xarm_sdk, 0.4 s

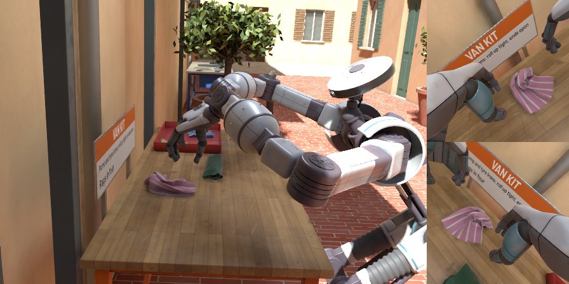R 790 -89 1001, 7 1 -100, 94 33 7, 51, tips 21 22 153, 30 94 155, 6 94 155. L 793 161 1015, 8 0 -100, -99 14 -8, 51, tips 21 -22 153, 30 -94 155, 6 -94 155. Base. Camera 708 1617 1459, 0 -97 -26, -100 -1 4
right.set_servo_cartesian([790.3, -89.0, 1000.8, 175.9, 0.7, 109.0])
right.set_gripper_position(366)
right.move_thumb(21.3, 22.1, 153.2)
right.move_index(30.2, 93.8, 154.8)
right.move_middle(5.5, 93.7, 154.9)
left.set_servo_cartesian([793.4, 160.6, 1014.9, -175.5, 0.4, -98.3])
left.set_gripper_position(364)
left.move_thumb(21.3, -22.2, 153.3)
left.move_index(30.3, -93.5, 154.8)
left.move_middle(5.7, -93.6, 155.0)
base.move(0.0, 0.0, 0.0)

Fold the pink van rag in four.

right.set_servo_cartesian([816.8, -52.3, 967.5, 177.3, 0.7, 123.3])
right.set_gripper_position(357)
right.move_thumb(21.3, 23.1, 153.2)
right.move_index(30.2, 92.8, 154.8)
right.move_middle(5.6, 93.3, 154.8)
left.set_servo_cartesian([795.4, 156.5, 1001.4, -176.9, 0.4, -95.9])
left.set_gripper_position(363)
left.move_thumb(21.0, -22.1, 154.0)
left.move_index(30.2, -93.0, 154.8)
left.move_middle(5.7, -93.7, 155.0)
base.move(0.0, -0.1, 0.0)
